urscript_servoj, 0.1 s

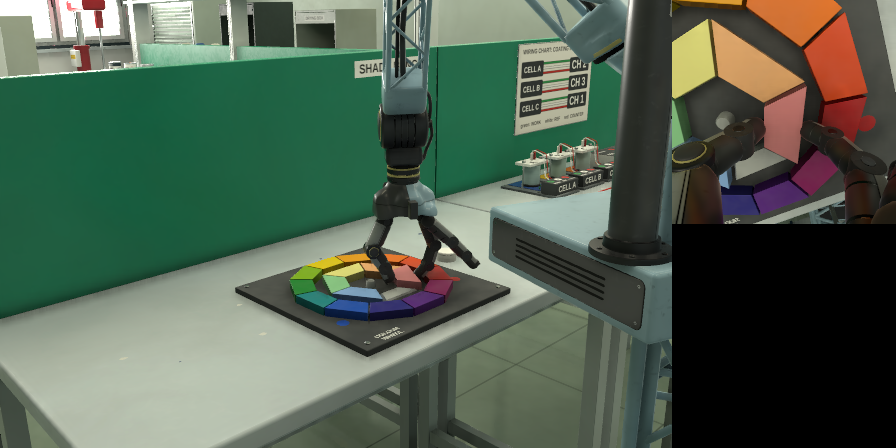R joints -57 38 -35 132 52 24 79, 486 205 29, 2 -3 -100, -19 -98 2, 35, tips 0 -31 176, 30 125 157, 0 27 179, -30 125 157. Torso joints 581. Base. Camera -628 779 496, 89 -35 -29, -37 -93 -3
servoj([-0.9958, 0.6621, -0.6102, 2.3001, 0.9085, 0.4228, 1.3874])
rq_move(196)
set_thumb([0.000, -0.031, 0.176])
set_index([0.030, 0.125, 0.157])
set_middle([0.000, 0.027, 0.179])
set_ring([-0.030, 0.125, 0.157])
set_torso([0.581])
set_base([0.000, 0.000, 0.0000])

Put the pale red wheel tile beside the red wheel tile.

rq_move(221)
set_thumb([0.000, -0.025, 0.175])
set_index([0.030, 0.126, 0.157])
set_middle([0.000, 0.015, 0.175])
set_ring([-0.030, 0.126, 0.157])
set_base([0.000, 0.000, 0.0002])
